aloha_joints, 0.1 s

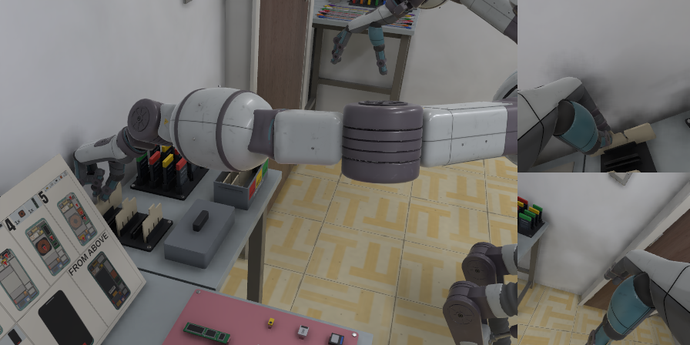R joints 140 36 -81 129 73 -98 91, 601 -5 240, 0 0 -100, 100 0 0, 119, tips 21 -14 152, 30 130 154, 6 130 155. L joints -27 113 47 74 73 -37 46, 877 710 86, 17 6 -98, -89 -42 -18, 0, tips 21 -45 154, 26 -63 154, 9 -54 83. Torso joints 285. Base. Camera 84 1313 738, 45 -72 -53, -83 -55 4
[-0.464, 1.970, 0.821, 1.293, 1.281, -0.639, 0.798, 0.00, 0.021, -0.045, 0.154, 0.026, -0.063, 0.154, 0.009, -0.054, 0.083, 2.440, 0.631, -1.413, 2.260, 1.266, -1.708, 1.583, 1.00, 0.021, -0.014, 0.152, 0.030, 0.130, 0.154, 0.006, 0.130, 0.155, 0.285, 0.000, 0.000, 0.000]

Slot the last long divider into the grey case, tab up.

[-0.448, 1.960, 0.860, 1.295, 1.294, -0.684, 0.761, 0.00, 0.022, -0.057, 0.150, 0.026, -0.058, 0.153, 0.009, -0.054, 0.080, 2.439, 0.631, -1.413, 2.261, 1.265, -1.708, 1.584, 1.00, 0.021, -0.014, 0.152, 0.030, 0.130, 0.154, 0.006, 0.130, 0.155, 0.286, 0.000, 0.000, 0.000]
